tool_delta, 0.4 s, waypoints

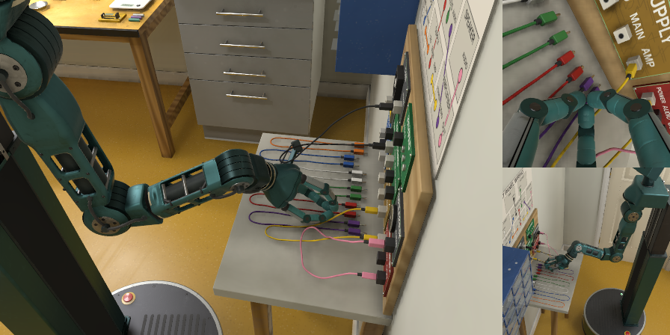R 120 704 593, 83 53 -16, 10 -43 -90, 3, tips 0 -10 153, 9 5 152, -9 5 152. Camera 746, -4 69 72, 100 6 0

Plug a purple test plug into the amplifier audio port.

R497505507500500500499t500500500i500500500m500500500
